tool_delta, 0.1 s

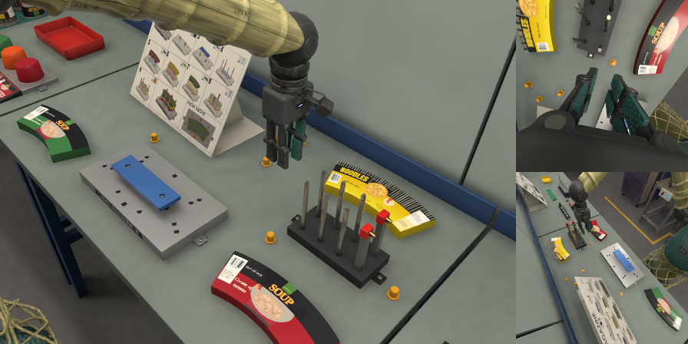R 54 566 715, -1 100 0, -72 -1 -70, 26. Base. Camera 784, 0 65 76, 100 -1 0

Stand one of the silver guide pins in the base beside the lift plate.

R525486501500501500500 B500500500
